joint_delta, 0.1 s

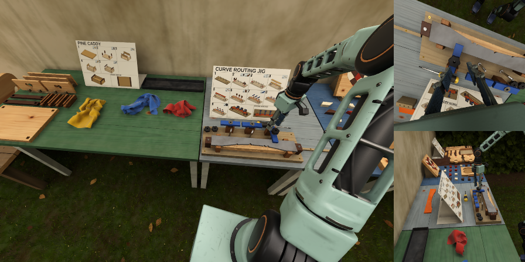R joints 18 40 13 92 -11 49 135, 562 -79 948, 0 0 -100, -70 71 0, 46. Torso joints 400. Base. Camera -9 155 1529, 58 16 -79, 27 -96 0

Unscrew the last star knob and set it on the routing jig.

R502505475502519489571500 B500500500
